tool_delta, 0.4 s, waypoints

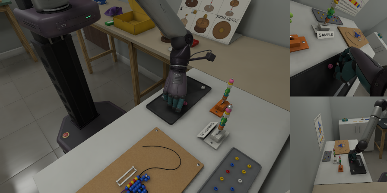R 106 469 444, 0 100 0, -21 0 -98, 10, tips 17 29 107, 17 65 108, 6 43 74, -10 40 66, -22 40 59. Camera 477, -3 68 73, 100 4 0

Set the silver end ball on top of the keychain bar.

R500500506500500500501t500499500i500500500m500500500r500500500l500500500
